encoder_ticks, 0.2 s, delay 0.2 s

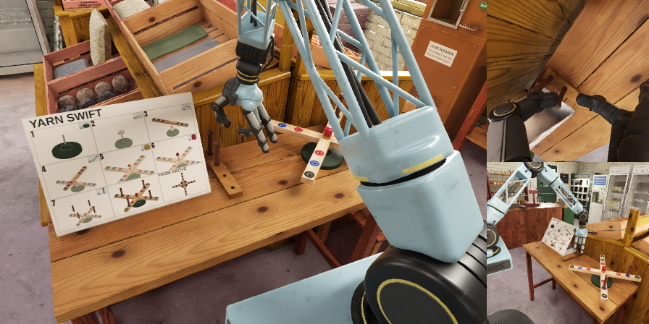R joints -20 40 -31 103 42 41 104, 761 -4 141, 14 12 -98, -75 -64 -18, 28, tips 0 -27 158, 30 124 157, 0 24 160, -30 124 157. Torso joints 515. Base. Camera -56 326 705, 72 -33 -62, -37 -93 6
1825,2504,1697,3218,2529,2520,3228,28,0,-27,158,30,124,157,0,24,160,-30,124,157,515,0,0,2048

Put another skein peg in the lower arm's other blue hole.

1786,2495,1716,3244,2550,2483,3254,28,0,-27,158,30,124,157,0,24,160,-30,124,158,515,0,0,2048
